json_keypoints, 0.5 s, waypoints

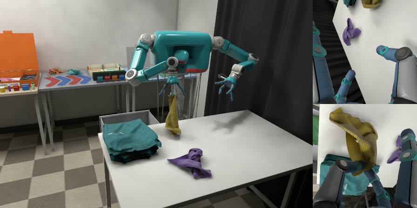R 383 -135 1086, 22 0 -98, 96 -20 22, 2, tips 0 -9 120, 80 0 120, 0 7 119, -83 0 119. L 382 224 1089, 45 -60 -66, -89 -31 -33, 58, tips 0 35 123, 95 0 110, 0 -36 123, -94 0 110. Base. Camera 1773 -472 1615, -91 15 -39, 15 99 3
{"right": {"points": [356.5, -135.3, 1203.5, 372.6, -132.6, 1084.1, 393.5, -137.1, 1088.8], "thumb": [0.0, -8.5, 120.3], "index": [79.6, 0.0, 120.5], "middle": [0.0, 6.8, 119.3], "ring": [-83.4, 0.0, 118.6]}, "left": {"points": [327.3, 296.2, 1167.7, 347.0, 211.8, 1076.1, 416.2, 235.6, 1101.9], "thumb": [0.0, 35.4, 122.9], "index": [94.5, 0.0, 110.1], "middle": [0.0, -35.6, 123.2], "ring": [-94.5, 0.0, 110.1]}, "base": [0.0, 0.0, 0.000]}

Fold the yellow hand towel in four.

{"right": {"points": [364.9, -109.4, 1271.8, 391.6, -110.9, 1154.4, 410.4, -113.9, 1160.4], "thumb": [0.0, 9.3, 107.5], "index": [79.2, 0.0, 120.7], "middle": [0.0, -17.0, 101.0], "ring": [-85.1, 0.0, 117.3]}, "left": {"points": [341.7, 291.0, 1149.4, 356.0, 189.9, 1075.4, 426.8, 215.4, 1095.2], "thumb": [0.0, 35.7, 123.0], "index": [97.0, 0.0, 107.7], "middle": [0.0, -35.1, 123.2], "ring": [-96.9, 0.0, 107.8]}, "base": [-0.1, 0.0, 0.000]}
